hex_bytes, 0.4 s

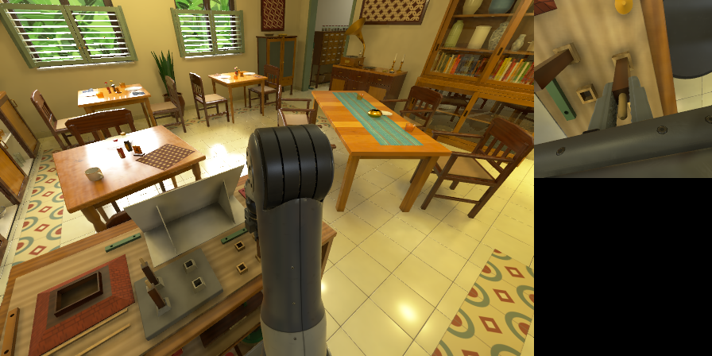R -24 601 462, 0 100 -1, 58 0 -81, 17. Base. Camera 719, 0 59 81, 100 0 0

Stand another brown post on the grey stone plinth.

7487B166C800800800FFF800800800
